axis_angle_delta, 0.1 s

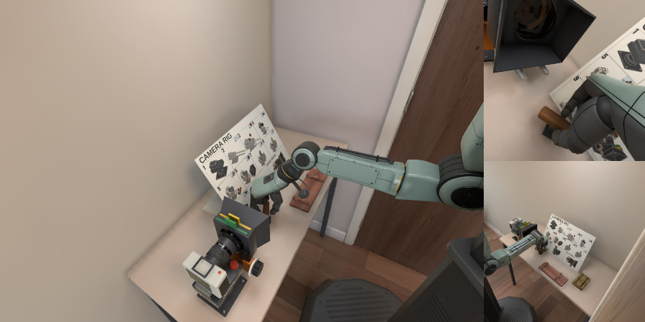R 255 396 56, 0 0 -100, 16 99 0, 15, tips 20 32 149, 20 81 150, 8 53 90, -13 48 80. Base. Camera -256 440 704, 78 3 -63, -4 -99 -10

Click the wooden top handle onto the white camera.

position: 0.0 0.0 -0.2; gripper: 1.6; thumb: 0.0 0.0 0.0; index: 0.0 0.0 0.0; middle: 0.0 0.0 0.0; ring: 0.0 0.0 0.0
base: 0.0 0.0 0.0
